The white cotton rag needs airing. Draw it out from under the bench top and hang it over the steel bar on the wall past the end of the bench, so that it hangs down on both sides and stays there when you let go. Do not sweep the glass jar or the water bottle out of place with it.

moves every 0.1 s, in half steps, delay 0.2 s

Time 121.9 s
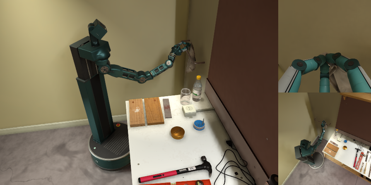C538 R584724695588478542539584463000t500494653i509505654m494503652e480775651

R437530494504500501500
R444540495505502504500
R453548497502502507500
R464556496501502511500
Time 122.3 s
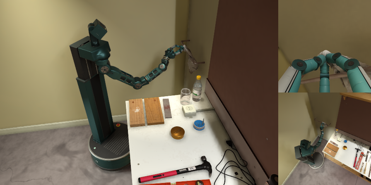C538 R571731694588477541539586466000t500494653i509505654m494503652e470789650

R474562497501502514500
R483566499500504516500
R489568501500504516500
R496568502499504517500
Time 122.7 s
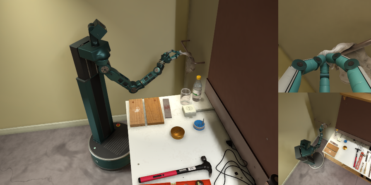C538 R565744693591485539529589465000t500494653i509505654m494503652e460797649

R503568500497504519500
R511566499499504520500
R520566501499502520500
R527560505497502519500
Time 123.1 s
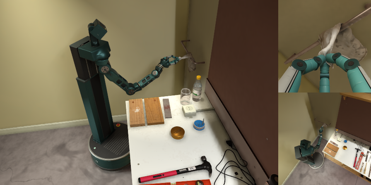C538 R565759693593498536516592464000t500494653i509505654m494503652e455800649

R531552503497504519500
R533544504499504517500
R533536504498502514500
R529526503498502512500
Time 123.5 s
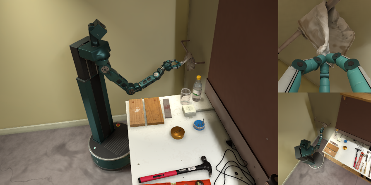C538 R572771694593511534502593463000t500494653i509505654m494503652e457799649

R523520501499502510500
R516516503499502507500
R510510501499500504500
R504504501
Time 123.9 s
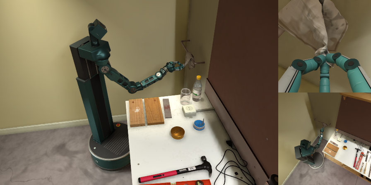C538 R577776695593518533495592462000t500494653i509505654m494503652e461796650

hold
R500500500
hold
hold
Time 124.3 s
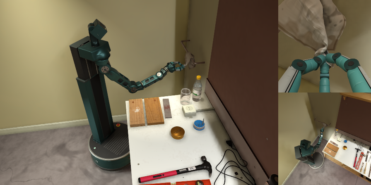C538 R578777695592519533495592462000t500494653i509505654m494503652e461796650

hold
hold
hold
hold
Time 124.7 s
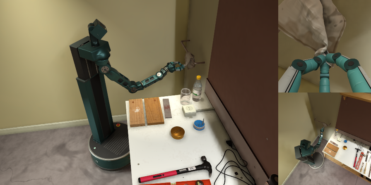C538 R578777695592519533495592462000t500494653i509505654m494503652e461796650

hold
hold
hold
hold
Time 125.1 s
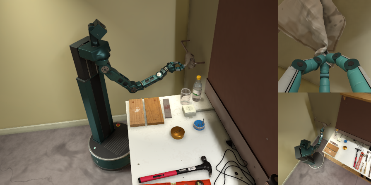C538 R578777695592519533495592462000t500494653i509505654m494503652e461796650

hold
hold
hold
hold
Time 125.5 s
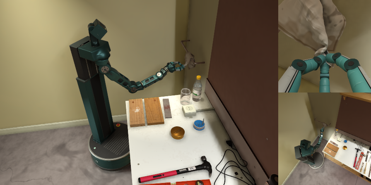C538 R578777695592519533495592462000t500494653i509505654m494503652e461796650

hold
hold
hold
hold
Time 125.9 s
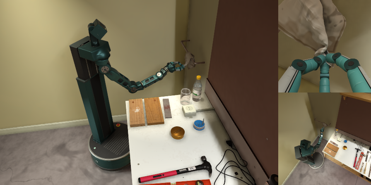C538 R578777695592519533495592462000t500494653i509505654m494503652e461796650

hold
hold
R500504500499500502500
R503508500
R504512501499500504500
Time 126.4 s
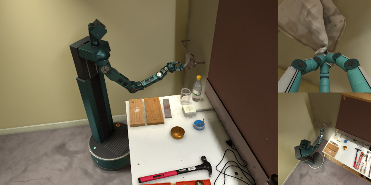C538 R578777695592519533495592461000t500494653i509505654m494503652e461796650

R504514501
R504514501499500504500
R504514501
R504512501497502503500
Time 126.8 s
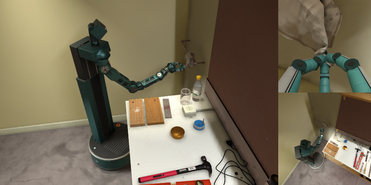C538 R578780695592522533492592461000t500494653i509505654m494503652e462795651

R503508500
R502504501
hold
R500500500
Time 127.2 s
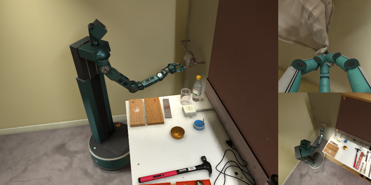C538 R579782695592524532490591460000t500494653i509505654m494503652e462795651

hold
hold
hold
hold
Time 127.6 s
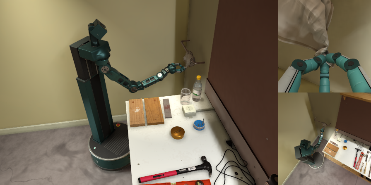C538 R579782695592524532490591460000t500494653i509505654m494503652e462795651

hold
hold
hold
hold
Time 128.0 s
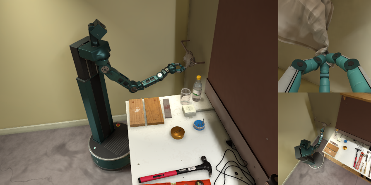C538 R579782695592524532490591460000t500494653i509505654m494503652e462795651

R493494499501498498500
R486486498504498495500
R474472497505498491500
R464462496505498488500
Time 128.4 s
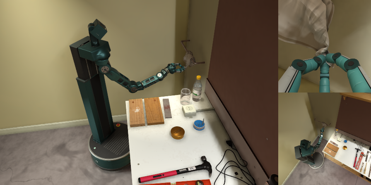C538 R578781695592522533492592461000t500494653i509505654m494503652e461796650

R457450495507498485500
R455440494508498484500
R461430496507498482500
R470426496507498482500
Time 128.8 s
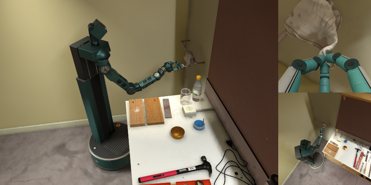C538 R569770694593511535502594465000t500494653i509505654m494503652e456800649

R481424497508498484500
R490422499507498485500
R500420500507498485500
R507420501507498488500
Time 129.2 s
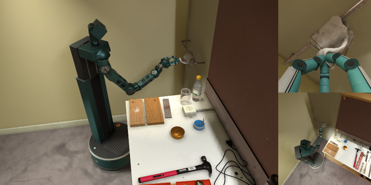C538 R565753693593498537514594470000t500494653i509505654m494503652e456799649

R518422500506498490500
R527426502505498491500
R531438503
R531452503501500498500
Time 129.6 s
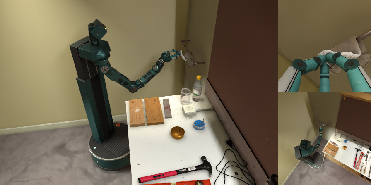C538 R568736694592489538522594475000t500494653i509505654m494503652e464793651

R526466501501500498500
R516478500
R507488501
hold
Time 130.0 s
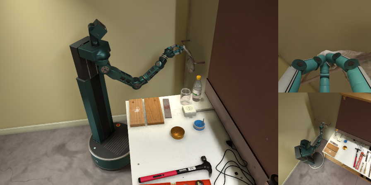C538 R574728694592487538523594476000t500494653i509505654m494503652e471787653

hold
hold
hold
hold
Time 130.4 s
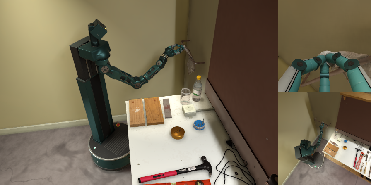C538 R574728695592487538523594476000t500494653i509505654m494503652e471786653

hold
hold
hold
R494506498
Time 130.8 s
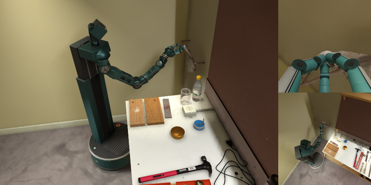C538 R574728694592487538523594476000t500494653i509505654m494503652e471786653

R487514497
R477524496500498500500
R469534497
R467546496499498502500
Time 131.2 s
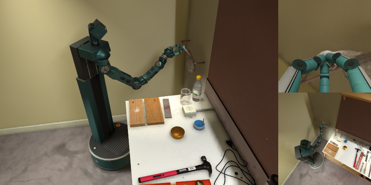C538 R571731694591487538523594476000t500494653i509505654m494503652e468789652

R469554497499500504500
R474560497496500507500
R480564499497500510500
R490566499497500510500
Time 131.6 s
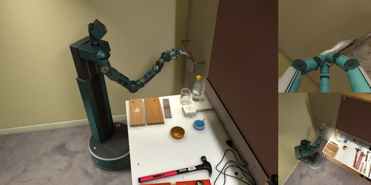C538 R565742693592491539520595475000t500494653i509505654m494503652e460797650

R497566500497500513500
R506566499496502515500
R512566502496502515500
R520562504496500515500
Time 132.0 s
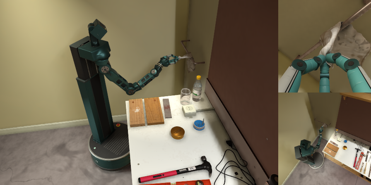C538 R564757693592500538511595472000t500494653i509505654m494503652e455801649

R527560505494500516500
R534552503494500516500
R537546502496502515500
R536536504495502512500
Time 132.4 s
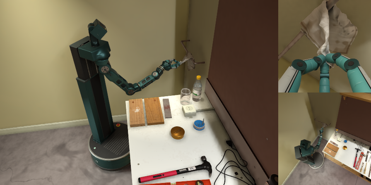C538 R569770694592512538500595468000t500494653i509505654m494503652e456800649

R531530503495500512500
R527522502497500510500
R522518502496502507500
R517512501498502506500
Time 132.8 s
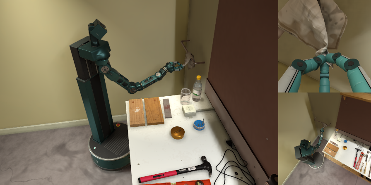C538 R576777695590521537492594466000t500494653i509505654m494503652e461796650

R512508502
R506504499
hold
hold
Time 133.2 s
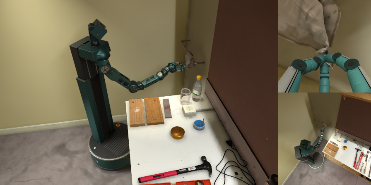C538 R579779695590524536489593465000t500494653i509505654m494503652e463795650

hold
hold
hold
hold
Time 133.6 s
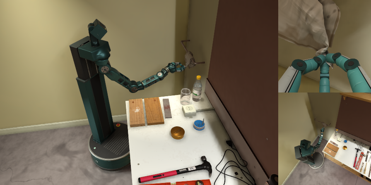C538 R579779695590524536489593465000t500494653i509505654m494503652e463795650

hold
Rt500525483i468481474m528484476
Rt500512491i480488485m516491487
Rt500492497i501500495m496503497
Rt500483500i513507499m484509501
Rt500483500i514508500m482511501
Rt500486501i513508502m485508502
Ri505503501m494503501
Rt500497501
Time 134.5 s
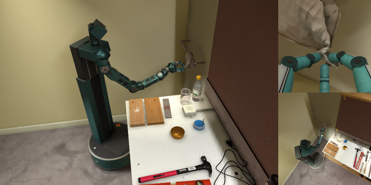C538 R579779695590524536489593465029t500478652i520512652m480512652e463795650

R497500500
R491504498
R481508495501498498500t500501500
R466510490
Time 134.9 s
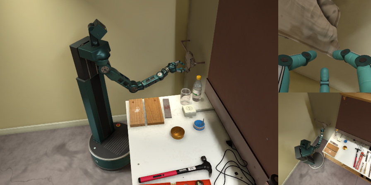C538 R578779695590524536489593465037t500473653i523513653m477514653e462795650

R452514486501498496500
R436516483502498494500
R426512483504496493500
R423504483504496493500
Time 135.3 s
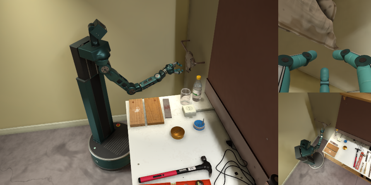C538 R570782692590522537492594465037t500474653i523513653m477514653e453802647

R425498484504496493500
R435496487504496493500
R450494492502498494500
R465494495501498496500
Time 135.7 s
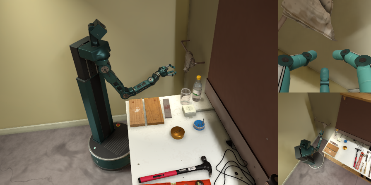C538 R554783689590516541498595468037t500474653i523513653m477514653e439809643

R480496496
R491500498501500498500
hold
hold
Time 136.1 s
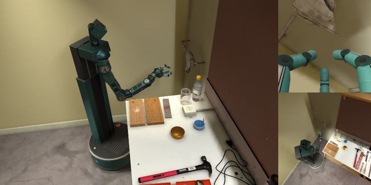C538 R547782688590513542501595469037t500474653i523513653m477514653e434811642

hold
hold
hold
hold
